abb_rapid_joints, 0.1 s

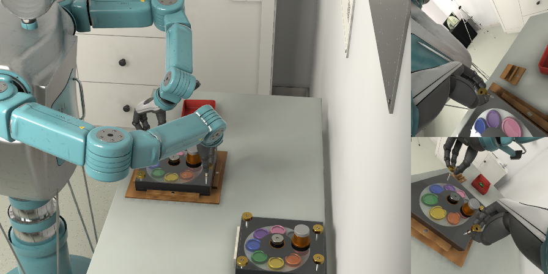R joints 95 28 -98 83 114 -51 -46, 520 -48 79, 0 -1 -100, 1 100 -1, 16, tips 15 31 124, 24 62 125, 7 63 125. L joints 102 14 -107 97 122 -92 -122, 351 79 78, 1 1 -100, 94 -35 1, 16, tips 15 -30 124, 24 -60 125, 6 -63 125. Torso joints 270. Base. Camera 690 -1465 1150, -10 82 -57, 99 12 -1
T_ROB_R: MoveAbsJ [95.2,28.4,-98.0,82.9,113.7,-51.3,-45.8], vmax, fine, tool0;
T_ROB_R: g_MoveTo 16.3;
T_ROB_R: Set_thumb [15.3,31.0,123.9];
T_ROB_R: Set_index [23.8,61.5,124.9];
T_ROB_R: Set_middle [6.7,63.0,125.0];
T_ROB_L: MoveAbsJ [102.1,14.1,-107.4,96.6,122.3,-92.5,-122.4], vmax, fine, tool0;
T_ROB_L: g_MoveTo 16.3;
T_ROB_L: Set_thumb [15.0,-30.4,123.9];
T_ROB_L: Set_index [24.2,-60.4,125.1];
T_ROB_L: Set_middle [6.4,-62.9,124.7];
Set_torso [269.5];
Set_base [0.0,0.0,0.0];

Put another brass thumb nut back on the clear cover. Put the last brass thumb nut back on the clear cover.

T_ROB_R: MoveAbsJ [94.9,28.8,-98.2,83.7,113.2,-50.9,-45.5], vmax, fine, tool0;
T_ROB_R: g_MoveTo 1.7;
T_ROB_R: Set_thumb [16.3,41.3,120.9];
T_ROB_R: Set_index [22.9,56.3,123.2];
T_ROB_R: Set_middle [6.5,57.7,123.1];
T_ROB_L: MoveAbsJ [101.8,14.2,-107.6,96.6,122.0,-92.3,-122.5], vmax, fine, tool0;
T_ROB_L: g_MoveTo 1.1;
T_ROB_L: Set_thumb [16.0,-38.0,121.9];
T_ROB_L: Set_index [23.5,-56.6,124.0];
T_ROB_L: Set_middle [6.2,-59.0,123.1];
Set_base [-0.1,0.0,0.0];
